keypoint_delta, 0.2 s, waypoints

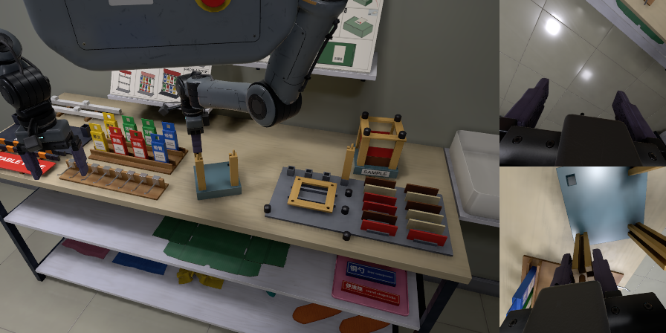R -178 646 951, -1 100 0, 19 0 -98, 29. L -446 505 645, 0 100 0, 99 0 12, 94. Base. Camera 1555, -1 61 79, 100 1 0

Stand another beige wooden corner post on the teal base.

R500501500499500507502500492 L500500500 B500500500
